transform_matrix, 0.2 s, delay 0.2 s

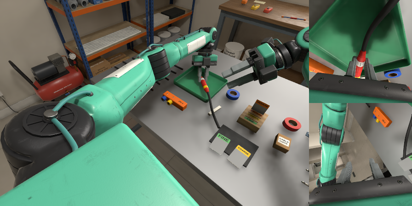R 547 226 1117, -63 54 -56, 49 -28 -83, 46. L 730 419 900, -26 -33 -91, 78 -63 1, 20. Camera 109 63 1450, 44 52 -73, 76 -65 0
right matrix: 0.603 0.491 -0.629 0.547 0.792 -0.277 0.543 0.226 0.092 -0.826 -0.556 1.117; gripper: 0.046
left matrix: 0.573 0.777 -0.259 0.730 0.704 -0.629 -0.330 0.419 -0.419 0.006 -0.908 0.900; gripper: 0.020

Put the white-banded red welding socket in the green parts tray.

right matrix: 0.603 0.491 -0.629 0.547 0.793 -0.277 0.543 0.226 0.092 -0.826 -0.556 1.117
left matrix: 0.572 0.778 -0.261 0.731 0.704 -0.629 -0.331 0.420 -0.422 0.005 -0.907 0.880; gripper: 0.000
